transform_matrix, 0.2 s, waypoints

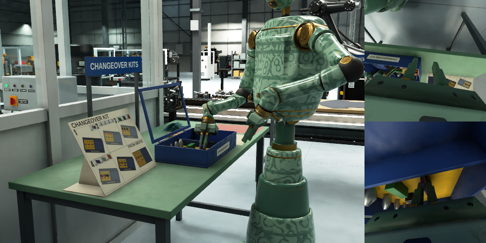R 408 -93 49, 34 39 -86, -76 66 0, 10. L 339 260 165, 31 -38 -87, 77 64 0, 37. Base. Camera 1024 1632 504, -28 -94 -17, -96 28 -1
right matrix: -0.560 -0.756 0.339 0.408 -0.647 0.655 0.390 -0.093 -0.517 -0.001 -0.856 0.049; gripper: 0.010
left matrix: -0.558 0.769 0.313 0.339 0.669 0.639 -0.380 0.260 -0.492 -0.002 -0.871 0.165; gripper: 0.037
base: 0.000 0.000 0.000

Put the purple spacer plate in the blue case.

right matrix: -0.560 -0.756 0.341 0.408 -0.646 0.655 0.392 -0.093 -0.519 0.000 -0.854 0.048; gripper: 0.020
